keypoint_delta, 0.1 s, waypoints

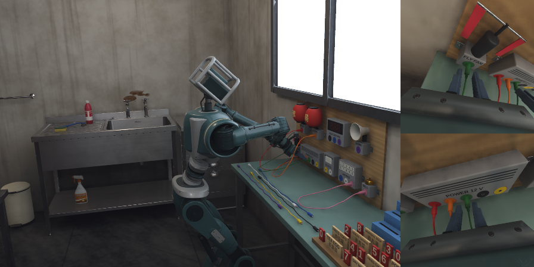R 573 629 2065, 75 64 14, 20 -1 -98, 24. L 533 629 2268, 78 62 -5, 18 -30 -94, 24. Base. Camera 717, -1 22 98, 100 4 0

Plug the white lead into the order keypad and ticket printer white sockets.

R460477498506500482498500489 L472479499502496497500499505 B500500500
